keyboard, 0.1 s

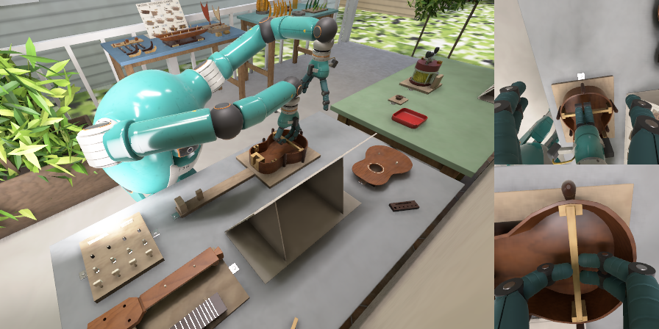R 140 594 770, 2 100 4, 81 -4 59, 5, tips 0 -13 129, 12 9 131, -12 10 131. L 242 447 850, -1 100 0, 43 0 -90, 126, tips 0 75 145, 12 -74 147, -12 -74 147. Base. Camera 646, -2 68 73, 100 3 0

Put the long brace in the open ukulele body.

R> z5 thumb 0 -1 0 index 0 1 0 middle 0 1 0
